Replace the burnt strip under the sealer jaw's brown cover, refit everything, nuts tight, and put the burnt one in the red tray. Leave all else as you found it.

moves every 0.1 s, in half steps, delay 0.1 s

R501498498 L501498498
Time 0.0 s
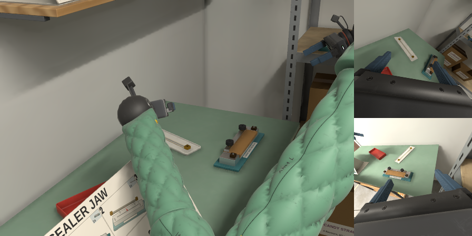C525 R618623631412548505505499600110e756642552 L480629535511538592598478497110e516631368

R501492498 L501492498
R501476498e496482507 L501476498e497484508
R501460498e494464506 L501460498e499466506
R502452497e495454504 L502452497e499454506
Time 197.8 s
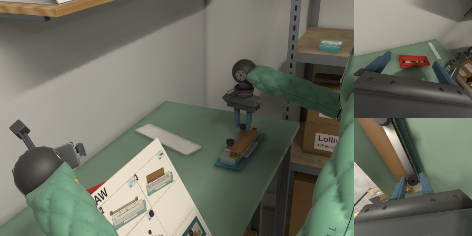C525 R557681607500600501410500543035e670643554 L431619455480538590593478530110e521621310

R503498500498380501500
R503498500497380500500
R502496499497380500500
R502496499500378500500
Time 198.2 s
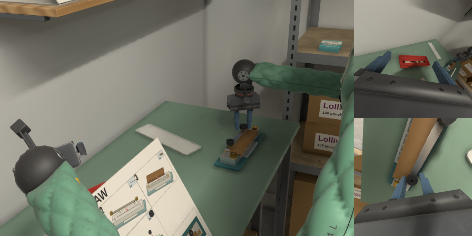C525 R557681608500600500408501460035e679627575 L431619455480538590593478530110e521621310

R502496499498378501500
R503496498498380501500
R503496500498378501500
R502496499500380500500
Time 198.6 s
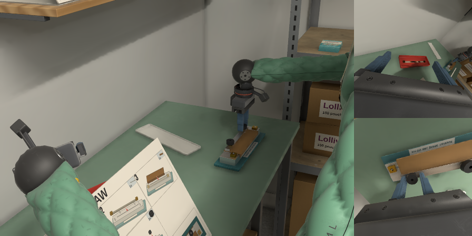C525 R557681608500600500471500404035e682609592 L431619455480538590593478530110e521621310

R502496499500380500500
R500496497500382500500e483446546
R502496499500380500500
R502494499500378500500
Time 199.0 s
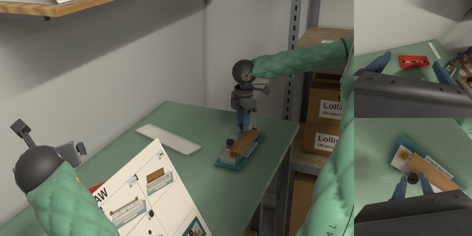C525 R557681608500600500554500416035e680596603 L431619455480538590593478530110e521621310

R502494499500378500500
R502496496500378500500e483468526
R500496497500378500500
R500496497500380500500
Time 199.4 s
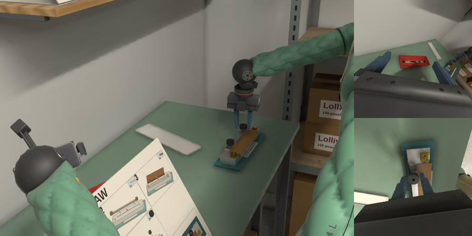C525 R557681607500600501599500488035e677586610 L431619455480538590593478530110e521621310

R502494499500382500500
R502496499500382500500
R500496497500384500500
R500496497500408500500
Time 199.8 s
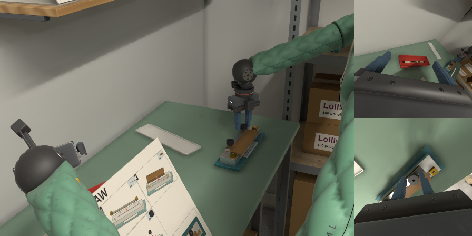C525 R557681608500600501575500566035e675579614 L431619455480538590593478530110e521621310

R502496496500438500488
R502496499500468500500
hold
hold
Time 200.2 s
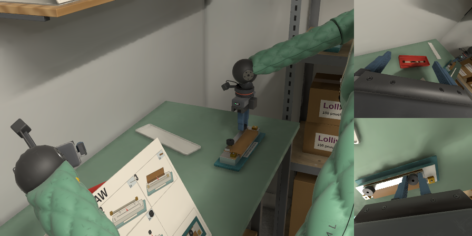C525 R557681608500600500552500585027e674578615 L431618456480538590593478530110e521621310

hold
R499496496500500500495
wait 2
R499496496500536500500
R499496496500572500500e502530486
R499496496500598500500
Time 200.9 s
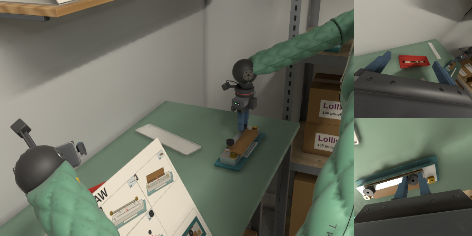C525 R557681608500600500565500576027e675579614 L431619455480538590593478530110e521621310

R499496496500612500500
R499496496500622500500
R498496494500620500500
R498496494500622500500e505550471
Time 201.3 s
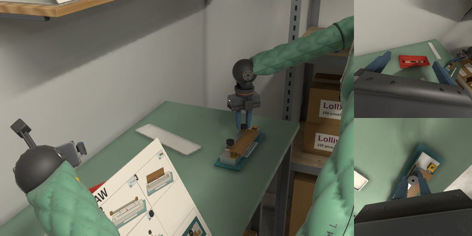C525 R557681608500600500600500508027e677584611 L431619455480538590593478530110e521621310

R496496495498624501500
R496496495498626501500
R496496495500624503500
R496496495501624502500e504568456
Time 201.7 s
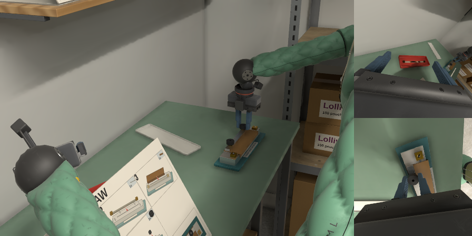C525 R558681608501600500571500429027e679593605 L431619455480538590593478530110e521621310

R495496497501624502500
R495496497500624503500
R495496497500624503500
R495496497500624503500e494584431
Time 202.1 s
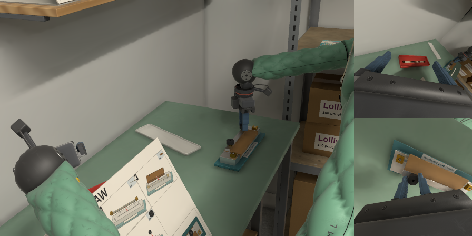C525 R558681608501600500492500400027e681606595 L431618455480538590593478530110e521621310

R493496498502624503500
R494496499502624503500
R494498499501622504500
R494498499501622504500
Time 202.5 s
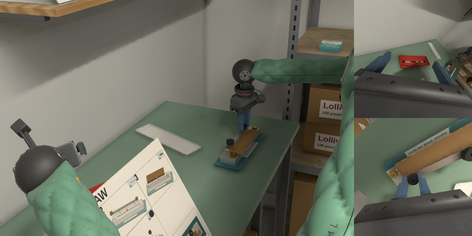C525 R558681607501600500419501442027e680623579 L431619455480538590593478530110e521621310

R496498498500624503500
R497498500501624502500
R497498500501624502500
R497498500502622503500
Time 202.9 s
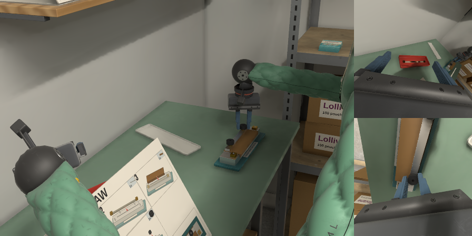C525 R557681607501600500403501523027e673640559 L431619455480538590593478530110e521621310

R497498500502620503500
R499498498500596503500
R499498498500566503510
R499498498500534503508
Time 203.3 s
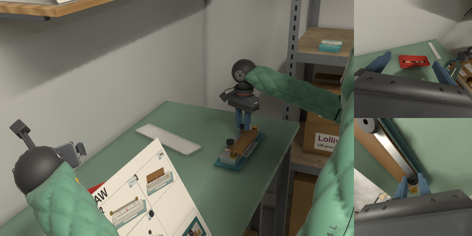C525 R557681608501600500444501583027e661651541 L431619455480538590593478530110e521621310

hold
hold
hold
hold
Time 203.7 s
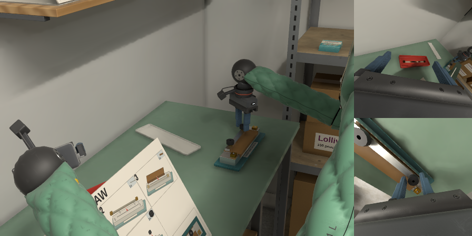C525 R557681607500600500452500588035e660652539 L431619455480538590593478530110e521621310

R503498500500468500500e520482538
R503498500500432500500
R504498502500402500500
R504498502500386500500
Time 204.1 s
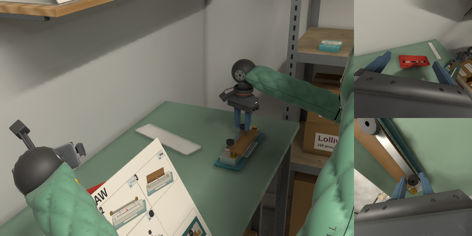C525 R557681607500600500421500561035e668646550 L431619455480538590593478530110e521621310

R504498502498382501500e552426612
R503498500498380501500
R503498500498378501500
R502496499498380501500
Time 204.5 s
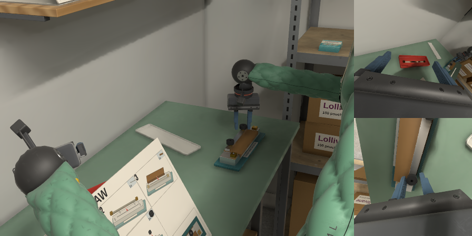C525 R557681607500600501402500480035e678630572 L431619455480538590593478530110e521621310

R503496498500380500500
R503496498500380500500
R503496500498380501500
R503496500498380501500
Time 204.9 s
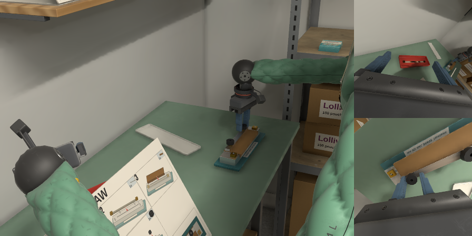C525 R557681607500600500451500413035e681612590 L431619455480538590593478530110e521621310

R502496499500378500500
R502496499500380500500
R502496499500382500500e483448544
R502496499500378500500
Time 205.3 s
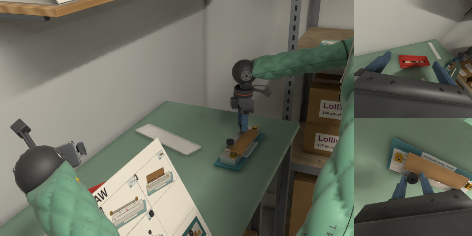C525 R557681608500600501535501406035e680597602 L431619455480538590593478530110e521621310

R502496496500380500500
R502494499500378500500
R500496497500380500500
R502496499500380500500e482474522
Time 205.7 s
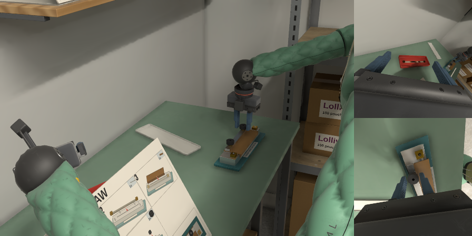C525 R557681608500600501594500467035e677587609 L431619455480538590593478530110e521621310

R500496497500382500500
R500496497500380500500
R500496497500378500500
R502496499500384500500
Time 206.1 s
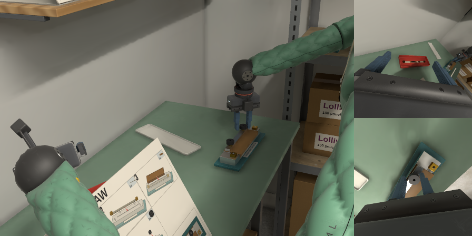C525 R557681608500600500587500549035e675581613 L431619455480538590593478530110e521621310

R502496499500408500500
R503496498500438500485
R503496498500470500500
R500496497500488500500
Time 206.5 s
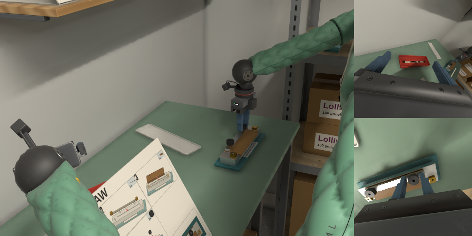C525 R557681608500600500554500584027e674577615 L431619455480538590593478530110e521621310

hold
hold
hold
R499496496498534501490
R499496496498570501500
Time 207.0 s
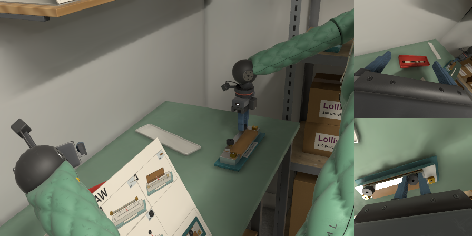C525 R557681608500600500554500584027e674578615 L431619455480538590593478530110e521621310

R499496496498598501500e504534482
R499496496498608501500
R499496496498616501500
R498496494498614501500
